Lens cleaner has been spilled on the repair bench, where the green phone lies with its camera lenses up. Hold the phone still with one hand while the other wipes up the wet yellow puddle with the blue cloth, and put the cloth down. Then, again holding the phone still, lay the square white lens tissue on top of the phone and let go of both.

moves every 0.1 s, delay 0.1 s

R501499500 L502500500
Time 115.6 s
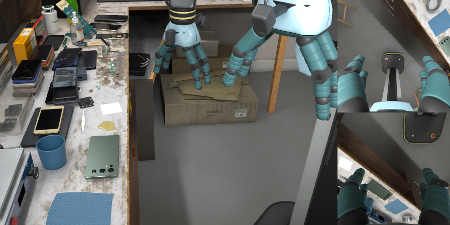C532 R507599457500600500576500435112t519434631i519566631m481566631r481434631e527531530 L535556357500600500424500564112t519566631i519434631m481434631r481566631e605525378

Re495510502
Re490524505
Re487533506
Re486537505
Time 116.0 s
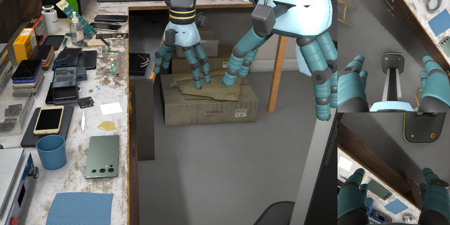C532 R507599457500600500576499435112t519434631i519566631m481566631r481434631e526535530 L535556357500600500424500564112t519566631i519434631m481434631r481566631e604526379

Re487534502
R502500500e489531501
Re491527500
R501500499t500504500i500496500m500496500r500504500e491524497 L503499501500501501500
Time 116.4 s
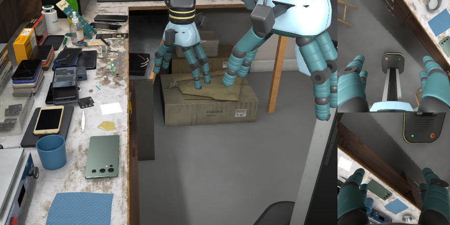C532 R507599457500600499576499435112t519434631i519566631m481566631r481434631e521549532 L535556357500600500424500564112t519566631i519434631m481434631r481566631e604525378

R494503489500504501500t500512500i500488500m500488500r500512500e484521489 L502500507501504506500
R485508478500509501500t500512500 L501500515502509512500
R477512465500514501500t500511500i500489500m500489500r500511500 L502501520503512516500
R472515457500516502500t500511500i500489500m500489500r500511500 L502500522503514518500
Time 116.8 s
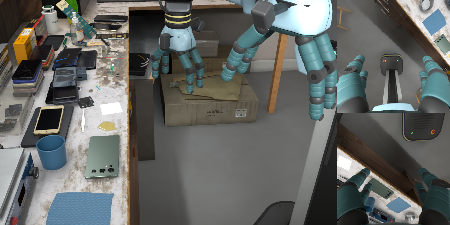C532 R502602450500600500570500429090t519447631i519554631m481554631r481446631e513557525 L534556361489599502430491571112t519566631i519434631m481434631r481566631e614517374

R468517453499518502500t500511500i500489500m500489500r500511500 L501500523503514519500
R466518452499519502500t500511500i500489500m500489500r500511500 L501500523503515519500
R466518451499519503500t500511500i500490500m500490500r500510500 L501500523504515519500
R466518451499519503500t500504500i500490500m500490500r500510500e484523450 L501500523504515519500
